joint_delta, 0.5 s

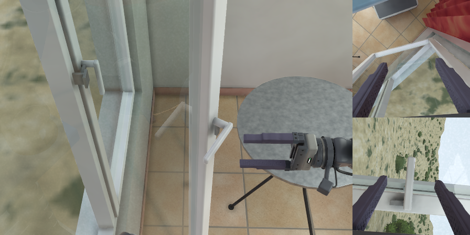R joints 74 15 141 80 94 -67, 571 -335 1346, 89 46 -1, 0 1 100, 80. L joints -16 -8 85 0 104 3, 532 113 1482, 0 0 -100, 22 98 0, 80. Torso joints 893. Camera 427 197 2082, 33 -56 -76, -87 -49 -2

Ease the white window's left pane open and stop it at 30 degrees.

R557509485447525501500
